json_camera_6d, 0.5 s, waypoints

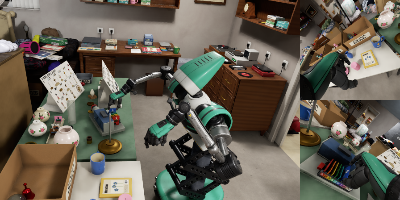R -265 61 1676, -29 90 33, -81 -4 -59, 30, tips 16 16 124, 15 76 126, 6 45 63, -10 43 56, -22 41 51. L 23 199 1046, -9 88 47, 94 -8 33, 37, tips 15 -11 124, 15 -83 126, 6 -43 74, -10 -40 66, -21 -39 60. Base. Camera 1701, 8 -88 -46
{"right": {"position": [-0.265, 0.061, 1.676], "rotation": [0.516, 0.438, -0.736, -0.806, -0.042, -0.591], "gripper": 0.030, "thumb": [0.016, 0.016, 0.124], "index": [0.015, 0.076, 0.126], "middle": [0.006, 0.045, 0.063], "ring": [-0.010, 0.043, 0.056], "little": [-0.022, 0.041, 0.051]}, "left": {"position": [0.023, 0.199, 1.046], "rotation": [-0.325, -0.467, 0.822, 0.941, -0.078, 0.328], "gripper": 0.037, "thumb": [0.015, -0.011, 0.124], "index": [0.015, -0.083, 0.126], "middle": [0.006, -0.043, 0.074], "ring": [-0.010, -0.040, 0.066], "little": [-0.021, -0.039, 0.060]}, "base": [0.000, 0.000, 0.000]}

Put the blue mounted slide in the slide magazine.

{"right": {"position": [-0.266, 0.070, 1.681], "rotation": [0.516, 0.439, -0.735, -0.819, 0.003, -0.573], "gripper": 0.014, "thumb": [0.016, 0.028, 0.123], "index": [0.016, 0.064, 0.124], "middle": [0.006, 0.044, 0.064], "ring": [-0.010, 0.044, 0.056], "little": [-0.021, 0.041, 0.051]}, "left": {"position": [0.023, 0.199, 1.046], "rotation": [-0.315, -0.464, 0.828, 0.945, -0.071, 0.320], "gripper": 0.038, "thumb": [0.014, -0.011, 0.124], "index": [0.015, -0.083, 0.126], "middle": [0.006, -0.043, 0.074], "ring": [-0.010, -0.040, 0.066], "little": [-0.021, -0.039, 0.060]}, "base": [0.000, 0.000, 0.000]}
